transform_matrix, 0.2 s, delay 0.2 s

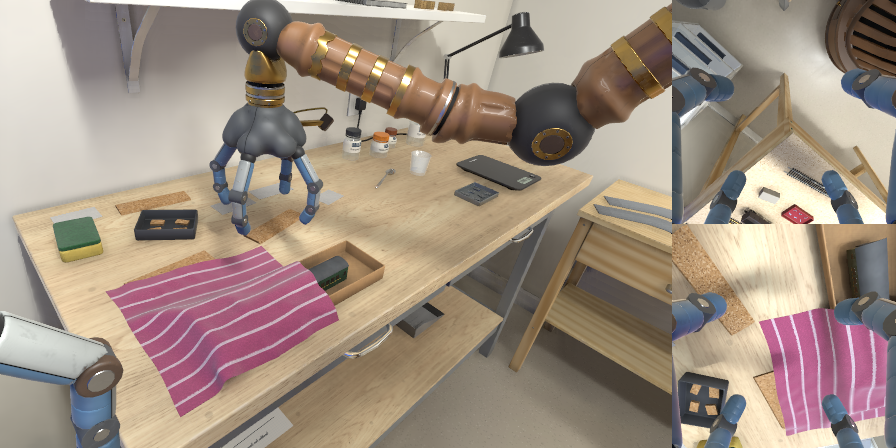R 682 39 1017, -1 -1 -100, -48 88 0, 140, tips 0 -84 179, 76 0 179, 0 76 179, -76 0 179. L 337 482 1123, 0 0 -100, 0 -100 0, 139, tips 0 84 179, 75 0 179, 0 -75 179, -75 0 179. Base. Camera 161 407 1367, 59 -63 -51, -68 -72 10
right matrix: -0.876 -0.482 -0.012 0.682 -0.482 0.876 -0.007 0.039 0.014 -0.001 -1.000 1.017; gripper: 0.140; thumb: 0.000 -0.084 0.179; index: 0.076 0.000 0.179; middle: 0.000 0.076 0.179; ring: -0.076 0.000 0.179
left matrix: 1.000 0.000 -0.002 0.337 0.000 -1.000 -0.001 0.482 -0.002 0.001 -1.000 1.123; gripper: 0.139; thumb: 0.000 0.084 0.179; index: 0.075 0.000 0.179; middle: 0.000 -0.075 0.179; ring: -0.075 0.000 0.179
base: 0.000 0.000 0.000

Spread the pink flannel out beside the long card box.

right matrix: -0.790 -0.613 -0.005 0.712 -0.613 0.790 0.002 0.050 0.002 0.005 -1.000 1.011; gripper: 0.108; thumb: 0.000 -0.069 0.179; index: 0.057 0.000 0.179; middle: 0.000 0.057 0.179; ring: -0.057 0.000 0.179
left matrix: 1.000 0.000 -0.002 0.337 0.000 -1.000 -0.003 0.482 -0.002 0.003 -1.000 1.123; gripper: 0.107; thumb: 0.000 0.069 0.179; index: 0.056 0.000 0.179; middle: 0.000 -0.056 0.179; ring: -0.056 0.000 0.179
base: 0.000 0.000 0.001
